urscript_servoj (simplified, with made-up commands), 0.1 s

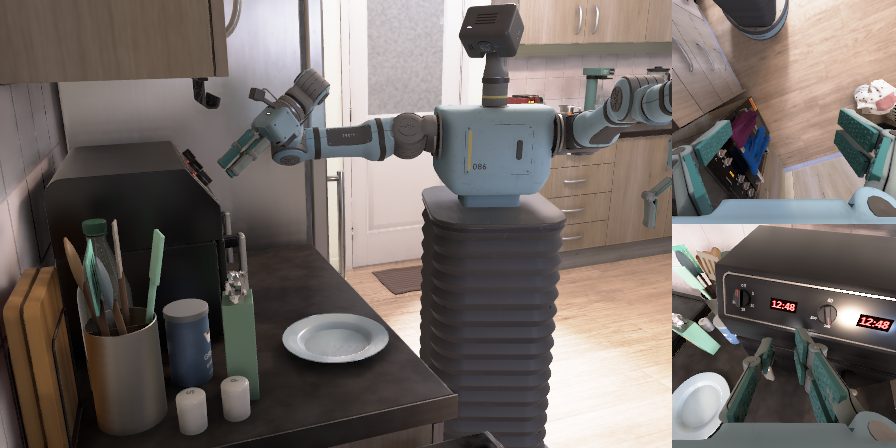R joints 37 83 116 -133 107 58, 371 -572 299, 48 -63 -61, -80 -60 -1, 28. L joints 105 0 2 0 -107 0, 553 212 221, 0 0 -100, 0 100 0, 120. Torso joints 348. Camera 1483 -312 500, -96 -6 -28, -5 100 -2
right: servoj([0.6426, 1.4543, 2.0162, -2.3276, 1.8632, 1.0157])
right: rq_move(196)
left: servoj([1.8311, 0.0001, 0.0350, -0.0001, -1.8676, 0.0002])
left: rq_move(0)
set_torso([0.348])

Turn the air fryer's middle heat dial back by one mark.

right: servoj([0.6322, 1.4705, 2.0001, -2.3246, 1.8654, 0.9933])
left: servoj([1.8293, -0.0005, 0.0390, -0.0002, -1.8697, 0.0005])
